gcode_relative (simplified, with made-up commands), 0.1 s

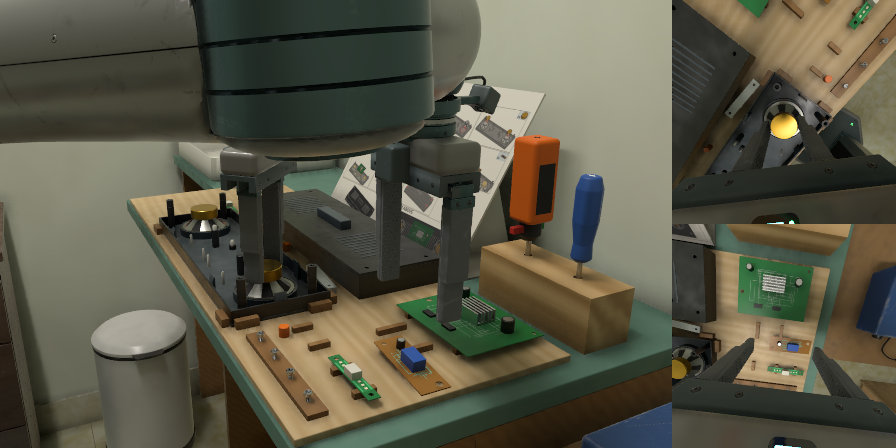R 518 -415 894, 0 0 -100, -15 -99 0, 106. L 459 -180 857, 0 2 -100, -80 -60 -1, 50. Base. Camera 97 -878 1167, 54 78 -31, 82 -57 -1

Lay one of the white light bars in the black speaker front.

T1 G91 G1 X1.1 Y7.4 Z0.3
T2 G91 G1 X5.3 Y12.1 Z8.2 A0.0 B0.0 C1.0 S49.9
